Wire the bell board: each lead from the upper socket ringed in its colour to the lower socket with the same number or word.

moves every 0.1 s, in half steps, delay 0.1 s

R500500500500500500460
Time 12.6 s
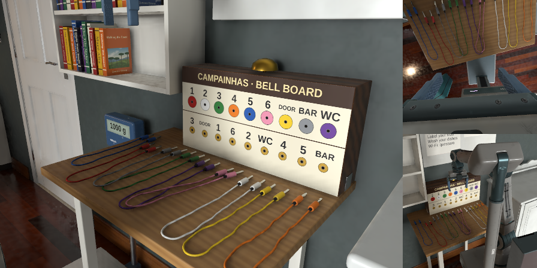C519 R457504430500600500562500421110e408438358

R506508502500500500460
R517520504501500498460
R532540509502502497460
R546558513504502493466
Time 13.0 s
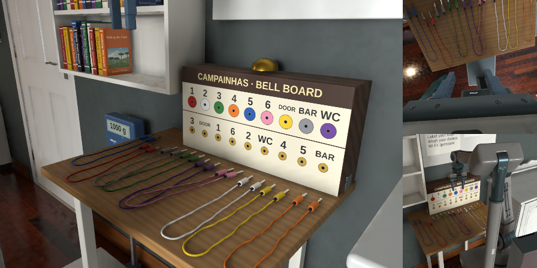C519 R461508431501600501561500421030e410438360

R557570515505502492500
R561574516506502490500
R563578517509502489500
R565578518510504488500
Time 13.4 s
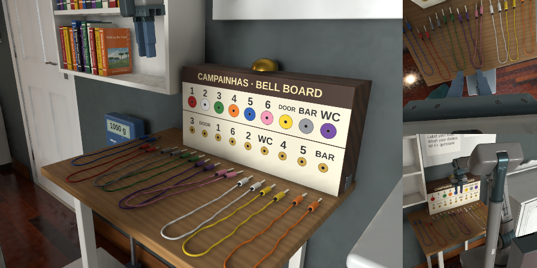C519 R472522434507600505560500420024e415440364

R563578517510504485500
R563578517510504485500
R563578517511504486500
R565578518511504486500
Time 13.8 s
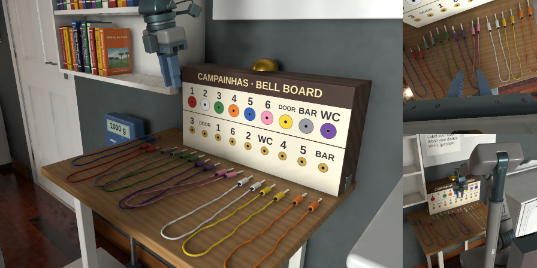C519 R486540438517598512558499418024e422444372

R565578518510504485500
R563578517510504485500
R563578517511502486500
R565578518510502488500
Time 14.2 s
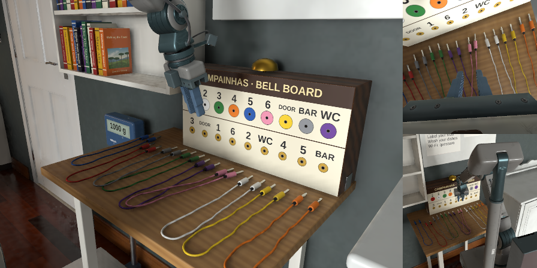C519 R502559442529594519555500417024e434453382

R563574517508504488500
R556570517505504492500
R544556514504502493500
R532538509503500495500
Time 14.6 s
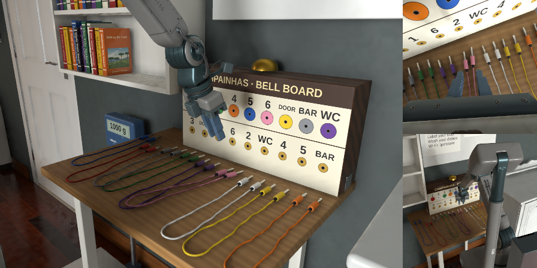C519 R513573445535591522553500415024e441461389

R518520505
hold
hold
hold
R500500500
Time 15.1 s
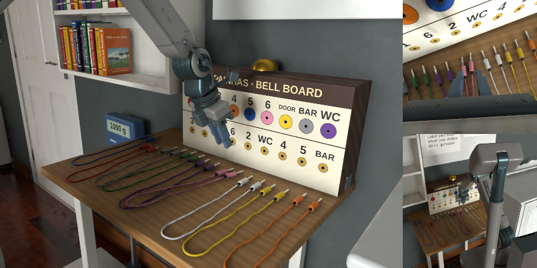C519 R516576446536590523554500416024e445465391

R500504500
R504518500
R509536501
R513558501
R515572503
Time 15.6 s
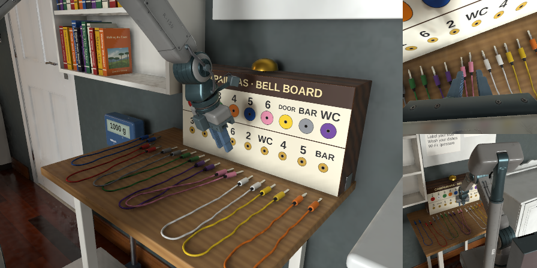C519 R518582446536590523554500416024e448470394

R516572505
R514564504
R511550502
R506532502
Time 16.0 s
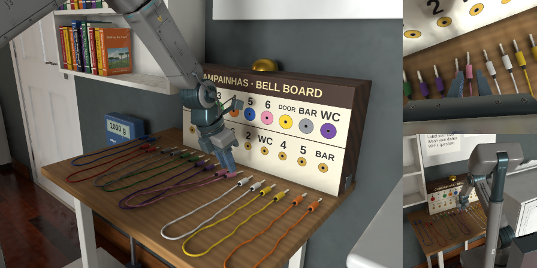C519 R521597447536590522554500416024e454480398

R501518503
hold
hold
R501500498500500500476
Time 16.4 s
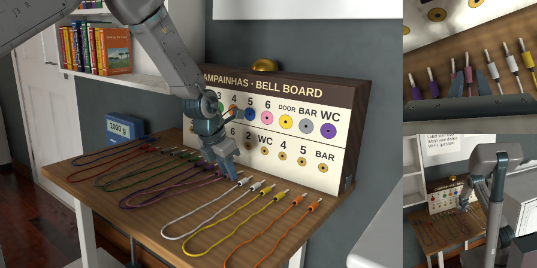C519 R521600447536590523554500416024e455481399

hold
hold
hold
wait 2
R498484499
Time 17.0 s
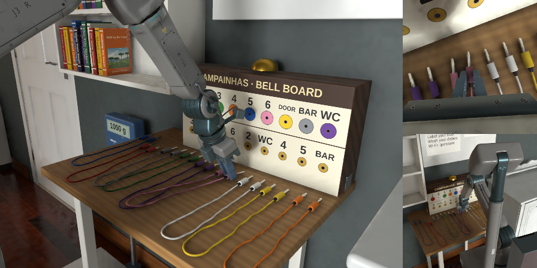C519 R521600447536590523554500416013e455481399

R498464499500496500500
R494446501500486500500
R490440505500476500500
R479450525502468501500
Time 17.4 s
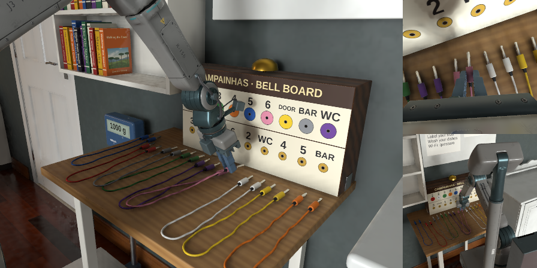C519 R521593447535590524557499418013e454477395

R468466546502468501500
R469478563500478500500
R473484568500488500500
R490496556
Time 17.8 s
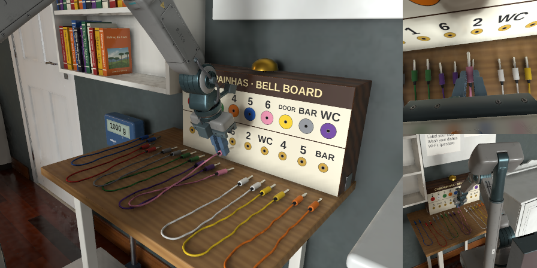C519 R514584458529590532574500433013e454473392

R508508531
R510510514
hold
hold
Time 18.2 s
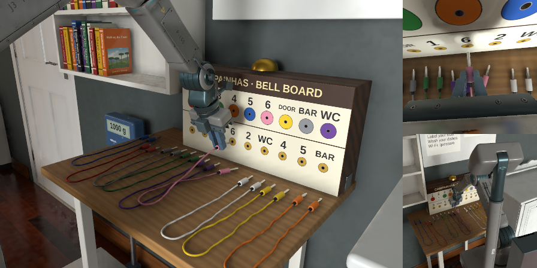C519 R515585464528590532575500433013e455477395

hold
R505500503499500502500
R509500508498498503500
R511500512
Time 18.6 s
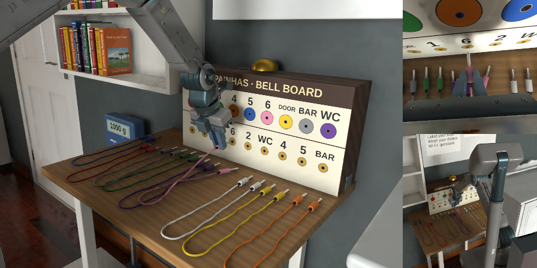C519 R516585465528591532575500434013e456478395

R515500514
R514500519
R518500521
R518500521
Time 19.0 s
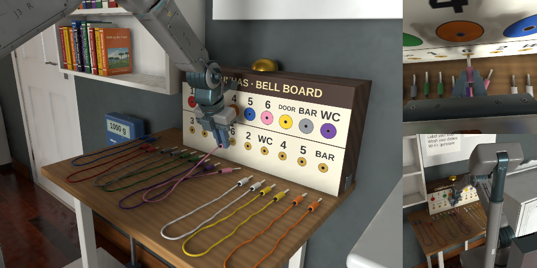C519 R519585468527591531575501434013e458481396

R523500524
R523500524
R527500529502502497500
R523500527
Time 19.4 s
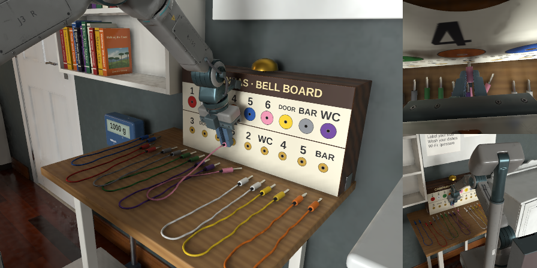C519 R521585471526592530575501434013e459484398

hold
R507498507
R500498500
R499498497
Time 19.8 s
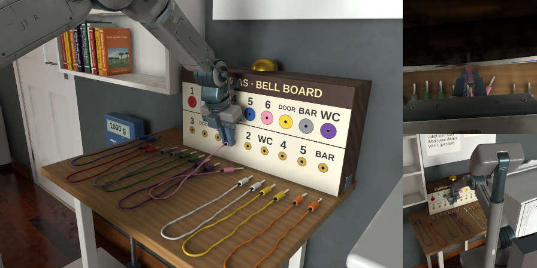C519 R522585472526592530575500434013e458485398

hold
hold
R500498500501500498511
hold
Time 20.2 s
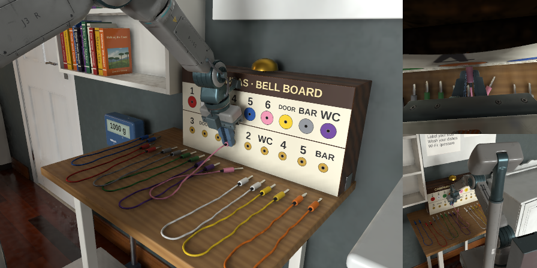C519 R522586472527591531575500434013e458485398

hold
hold
R499498497
R495482492
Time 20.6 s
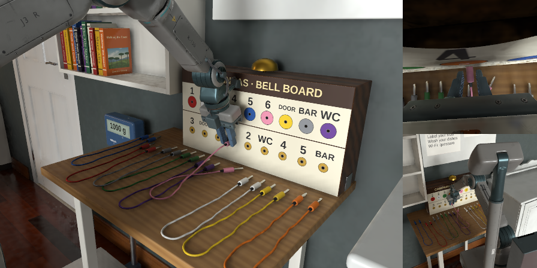C519 R522585472528591531575500434024e458484398

R492466483
R493458455
R499462428
R508476406
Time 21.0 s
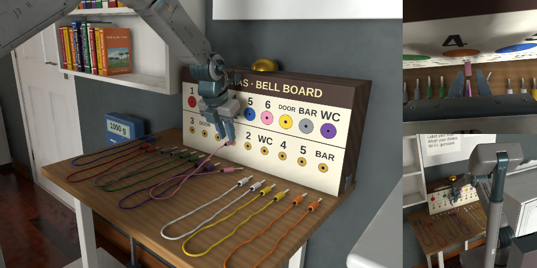C519 R520578465528591531575500433024e456475391

R515492395502500501500
R516500397503500499500
R515502405
R511502427
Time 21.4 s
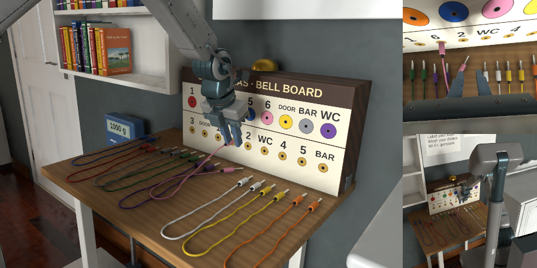C519 R523576445528590532575500433024e458468379

R510500452
R505500477
hold
hold
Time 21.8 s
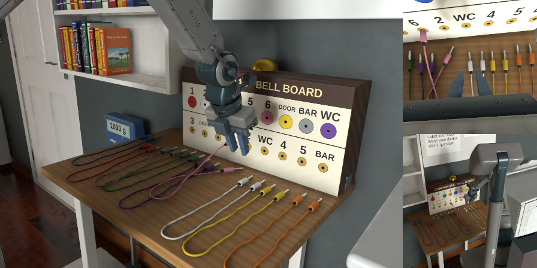C519 R525577434528590532575500433024e460466371

hold
hold
R502516504
R506534506
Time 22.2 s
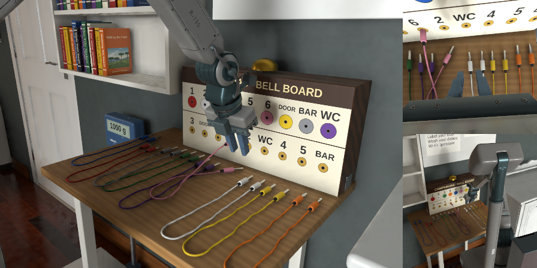C519 R525577434528590532575500434024e460466371

R508558510
R510572511
R510574511
R508566510
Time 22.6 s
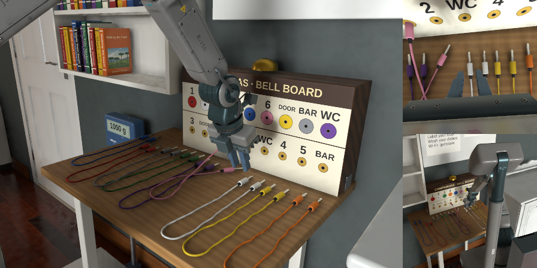C519 R527590436528590532575500434024e465473375

R506550509499500497500
R506534506
R501518503
hold
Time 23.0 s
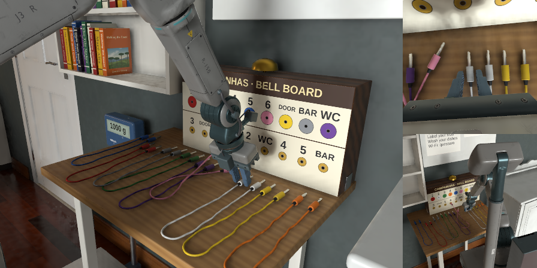C519 R528600438529590532575499434024e469482380

R501500498500502500477
hold
R500500500500500500500
hold
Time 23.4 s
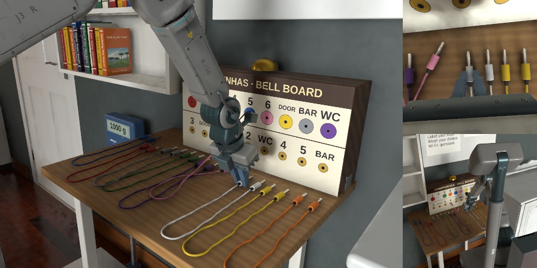C519 R528600438529590531574499433012e469482381

hold
hold
R498480499
R497458501
R490440512
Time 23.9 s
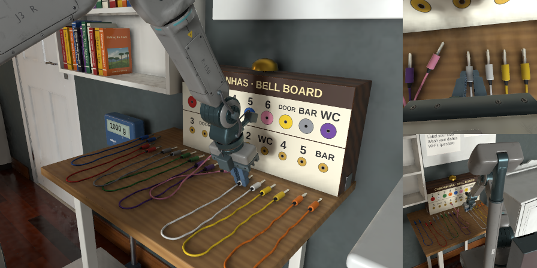C519 R528597438529590532574499433012e467479379

R482434531
R477444561
R478464579
R494492565500498500500
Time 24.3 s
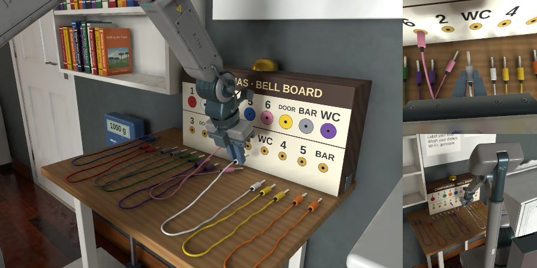C519 R525586445529590532574500433012e462474382

R509508541
R513510518
hold
hold
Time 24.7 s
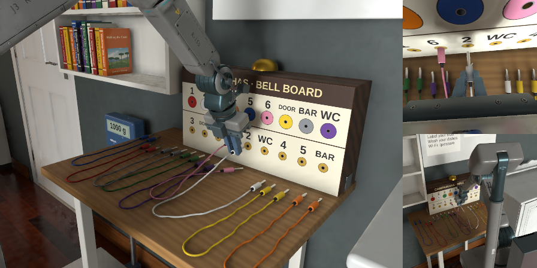C519 R525586455529590532575500434012e461477388

hold
hold
hold
R504498505499502502500
R509498508
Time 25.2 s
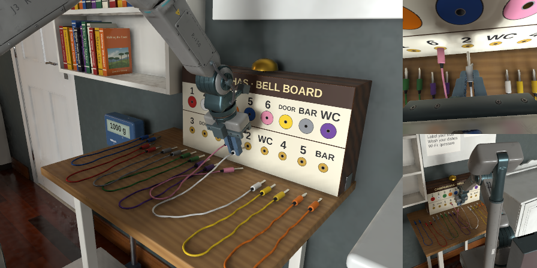C519 R525586455529590532575500434012e461478389

R513500513499500502500
R514502516
R515502517
R519500519
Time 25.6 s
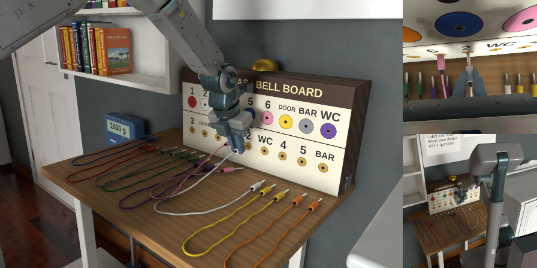C519 R527586458528591531575500434012e462480390

R519500519
R521498523
R523498524
R525500528
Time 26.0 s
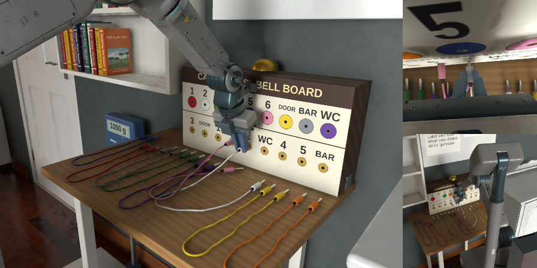C519 R531585462527591530575500434012e464486392

R517500518
R515500514
R507500507503500495500
R503500499
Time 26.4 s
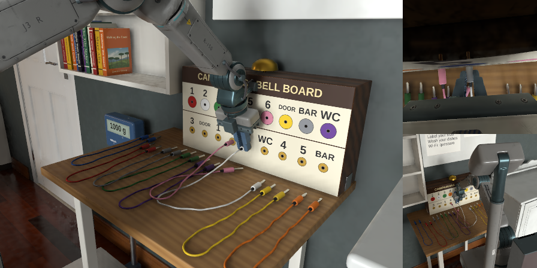C519 R532586463526592530575500433012e464486393

R501500498
hold
hold
R500500500500500500512
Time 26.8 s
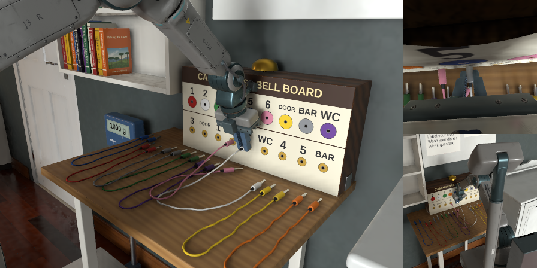C519 R532586463528591531575500433012e464485393

hold
hold
hold
R498492496
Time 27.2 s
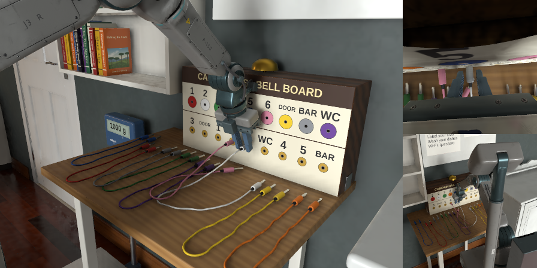C519 R532586463528591531575500433024e464485393

R491476492
R474462488
R448456488
R422466495501500498500
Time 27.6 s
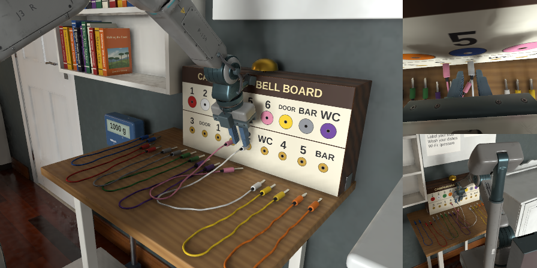C519 R528580461528591531575500433024e461481391

R404484502
R399496506
R403500507500500500500
R420500506
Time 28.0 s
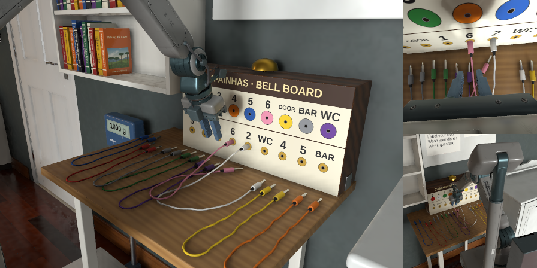C519 R505577461529590532574499433024e446466393

R442500505
R467502503
R488502500
hold
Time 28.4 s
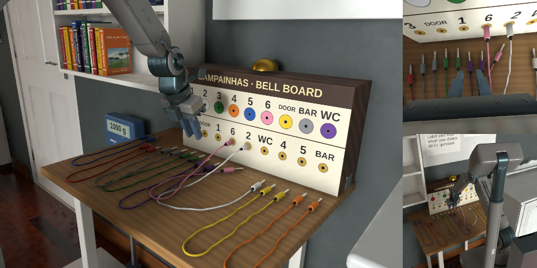C519 R496577462529590531574499433024e440464394

hold
hold
R502516504
R506534506
R510556511
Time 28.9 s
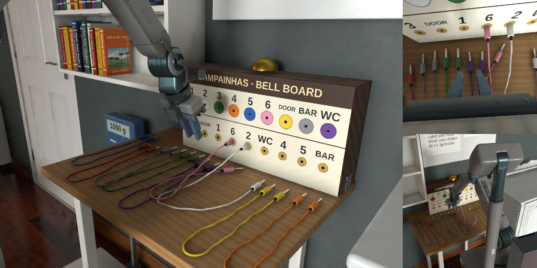C519 R497578462529590531574500433024e441465395

R511572512
R512574510
R511566509
R507550507503500499500
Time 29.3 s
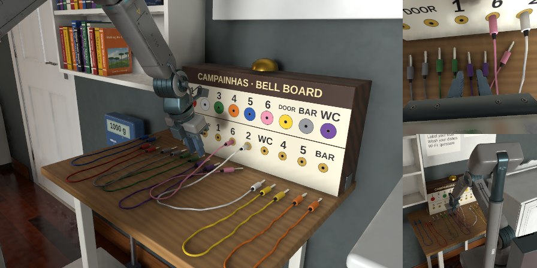C519 R499592465529591531574499433024e445474401

R504534505
R502516501
hold
R500500500
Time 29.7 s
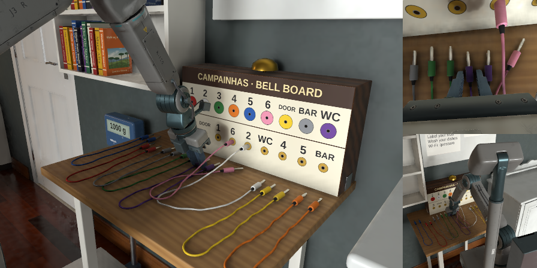C519 R500600466529590532574500433024e448480404

R500500500500500500476
hold
hold
hold
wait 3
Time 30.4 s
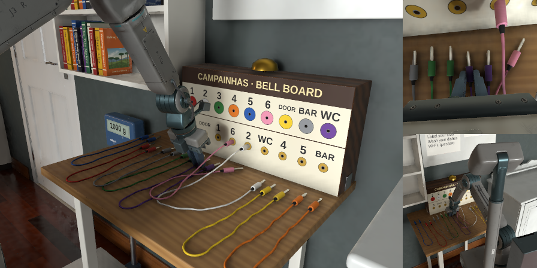C519 R500600466529590532574500433012e448480404

hold
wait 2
R504482498
R507462493
R511438483
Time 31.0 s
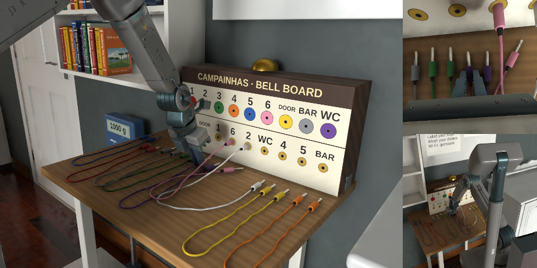C519 R501596465529590532574500433012e448477402

R517422478
R524418477
R532424476
R555454462
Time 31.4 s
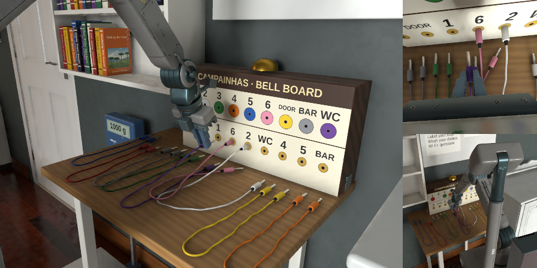C519 R506579460529590532575500433012e447468392

R579484444
R591502435
R589504438
R578522453
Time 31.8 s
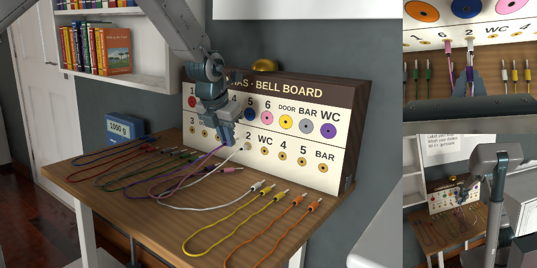C519 R522578449529590532575500433012e456469384

R567542469
R548540495
R529526514
R512510515
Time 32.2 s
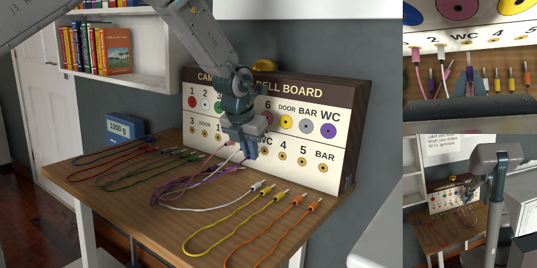C519 R535585444529590532575500433012e467477379

hold
hold
hold
hold
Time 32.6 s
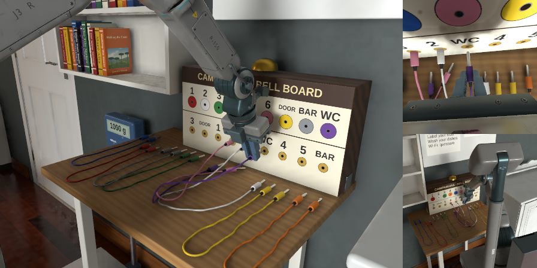C519 R535585446529590532575500433012e467480381

hold
hold
hold
R502500504499500502500
R506500509
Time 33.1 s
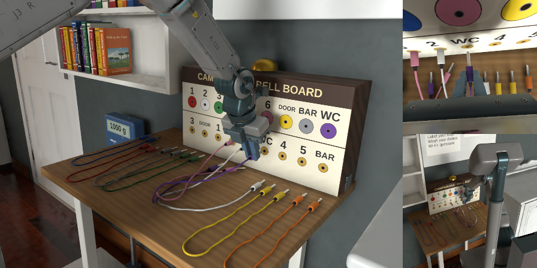C519 R535585446529590532575500433012e467479380

R510500514499500502500
R514500516
R515500517
R517500518
